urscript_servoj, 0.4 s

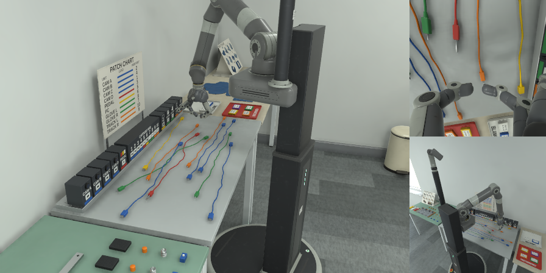R joints 31 57 9 108 -58 18 22, 517 -221 69, 4 -11 -99, 100 -1 4, 16, tips 0 -21 158, 30 125 157, 0 19 160, -30 125 157. Torso joints 948. Base. Camera -506 1521 820, 45 -80 -40, -87 -50 1
servoj([0.5398, 0.9991, 0.1572, 1.8927, -1.0070, 0.3129, 0.3763])
rq_move(229)
set_thumb([0.000, -0.021, 0.158])
set_index([0.030, 0.125, 0.157])
set_middle([0.000, 0.019, 0.160])
set_ring([-0.030, 0.125, 0.157])
set_torso([0.948])
set_base([0.000, 0.000, 0.0000])

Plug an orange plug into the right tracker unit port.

servoj([0.5419, 0.9991, 0.1620, 1.8894, -0.9959, 0.3001, 0.3903])
rq_move(228)
set_thumb([0.000, -0.021, 0.159])
set_middle([0.000, 0.019, 0.161])
set_ring([-0.030, 0.124, 0.157])
set_base([0.000, 0.000, 0.0001])
